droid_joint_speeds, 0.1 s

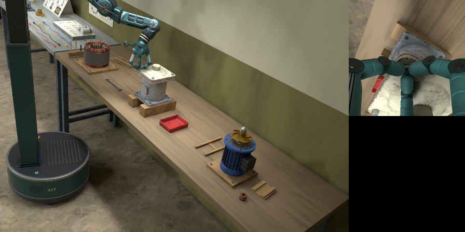R joints 29 50 35 -31 -111 -52, 490 -283 227, 0 0 -100, 95 33 0, 9, tips 0 -13 136, 11 6 136, -11 6 136. Torso joints 834. Base. Camera -3 -1971 986, 35 79 -51, 94 -33 13

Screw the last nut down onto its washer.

[-0.12, -0.64, 1.29, -0.59, 0.59, -1.99, 0.91, 0.000, -0.010, -0.001, 0.011, 0.001, 0.001, -0.009, 0.000, 0.000, 0.001, 0.000, 0.000, 0.00]
